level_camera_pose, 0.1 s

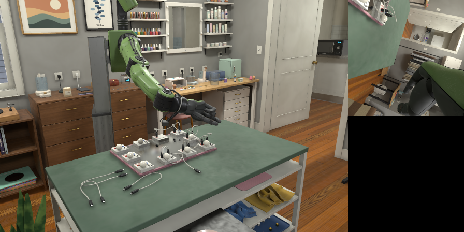R 157 339 1020, 82 38 -41, 43 4 90, 12, tips 15 27 125, 16 66 125, 7 43 74, -10 40 66. Base. Camera 1415, -1 29 96, 100 2 0
R539585505582538459543504590012t500500500i500500500m500500500r500500500 B500500500

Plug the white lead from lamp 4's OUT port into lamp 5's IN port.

R538584505583538459543504590012i500499500 B501500500
